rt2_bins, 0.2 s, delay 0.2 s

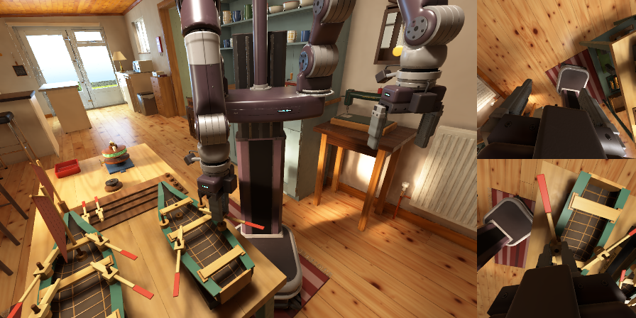R 449 -129 148, 3 -2 -100, 92 -39 3, 21. L 404 288 309, 0 0 -100, 0 -100 0, 94. Base. Camera 872 -42 519, -89 -7 -46, -4 100 -6

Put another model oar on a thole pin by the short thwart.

0 128 128 121 128 128 128 219 128 128 128 128 128 128 0 128 128 128
